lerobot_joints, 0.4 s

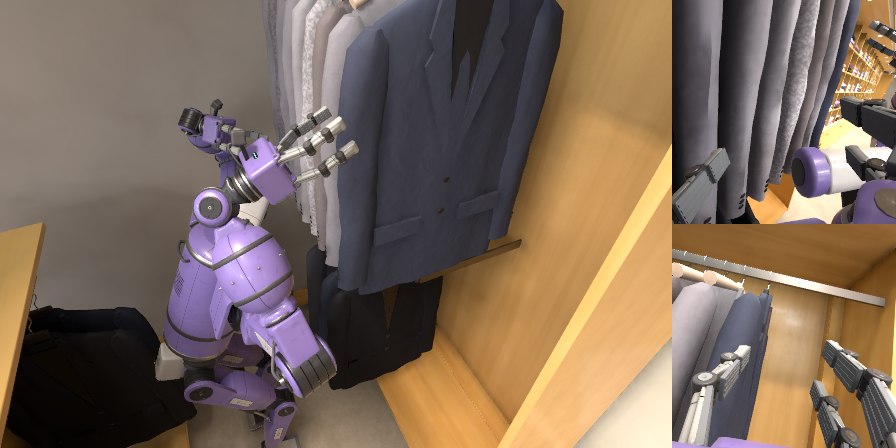R joints 1 118 122 109 -114 85 42, 288 -307 1757, 91 0 41, 1 -100 0, 83. L joints 51 90 81 132 -53 79 65, 223 189 1488, 65 -76 -7, -67 -61 42, 128. Torso joints 435. Camera 67 -913 2100, 26 70 -66, 93 -38 -4
{"right_j1.pos": 1.3, "right_j2.pos": 117.8, "right_j3.pos": 122.5, "right_j4.pos": 109.5, "right_j5.pos": -114.1, "right_j6.pos": 84.9, "right_j7.pos": 41.9, "right_grip.pos": 65, "left_j1.pos": 50.5, "left_j2.pos": 89.6, "left_j3.pos": 80.7, "left_j4.pos": 131.8, "left_j5.pos": -52.9, "left_j6.pos": 79.2, "left_j7.pos": 65.0, "left_grip.pos": 100, "t1.pos": 434.6}

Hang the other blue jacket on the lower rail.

{"right_j1.pos": 2.6, "right_j2.pos": 125.9, "right_j3.pos": 120.5, "right_j4.pos": 113.6, "right_j5.pos": -122.5, "right_j6.pos": 87.8, "right_j7.pos": 51.5, "right_grip.pos": 65, "left_j1.pos": 50.6, "left_j2.pos": 89.8, "left_j3.pos": 80.7, "left_j4.pos": 131.7, "left_j5.pos": -52.9, "left_j6.pos": 79.2, "left_j7.pos": 65.1, "left_grip.pos": 100, "t1.pos": 434.4}
